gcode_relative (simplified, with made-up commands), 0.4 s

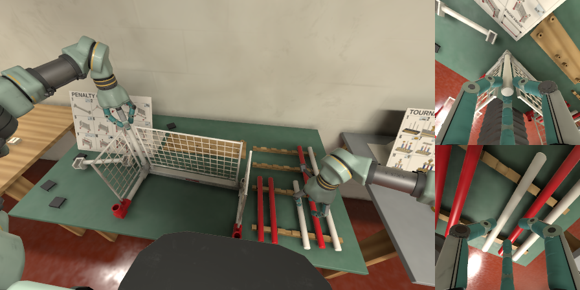R 448 -278 87, 0 0 -100, -1 -100 0, 44, tips 0 -30 147, 26 15 147, -26 15 147. L 567 414 293, 0 -1 -100, 94 -34 0, 20, tips 0 19 145, 15 -9 146, -15 -9 147. Base. Head 8 46. Camera 106 12 715, 68 10 -72, 14 -99 0

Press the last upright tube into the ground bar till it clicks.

T2 G91 G1 X-30.1 Y-13.8 Z45.3 A0.3 B0.7 C0.0 S36.0
T2 M100 (thumb) 0.0 5.5 1.0
T2 M100 (index) 8.3 -4.6 0.4
T2 M100 (middle) -7.1 -4.9 0.3
